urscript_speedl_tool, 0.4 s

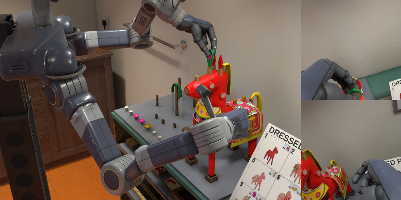R 186 494 878, -15 51 85, 96 -13 25, 20, tips 17 23 106, 17 72 107, 6 44 74, -10 40 66, -21 39 60. L 174 367 1092, 31 86 -41, -85 6 -52, 0, tips 15 -40 125, 24 -55 126, 6 -55 126, -10 -42 56, -22 -42 51. Base. Camera 832, -2 44 90, 100 4 0

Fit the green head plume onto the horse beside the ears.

speedl(in_tool([0.000, 0.000, 0.000, 0.00, 0.00, 0.00]), a=5) # right
rq_move(202) # right
set_thumb([0.000, 0.000, 0.000]) # right
set_index([0.000, 0.000, 0.000]) # right
set_middle([0.000, 0.000, 0.000]) # right
set_ring([0.000, 0.000, 0.000]) # right
set_little([0.000, 0.000, 0.000]) # right
speedl(in_tool([0.000, 0.000, 0.000, 0.00, 0.00, 0.00]), a=5) # left
rq_move(237) # left
set_thumb([0.000, 0.031, 0.006]) # left
set_index([0.003, -0.021, 0.004]) # left
set_middle([0.001, -0.023, 0.005]) # left
set_ring([0.000, 0.005, 0.000]) # left
set_little([0.000, 0.000, 0.000]) # left
set_base([0.000, 0.000, 0.000])
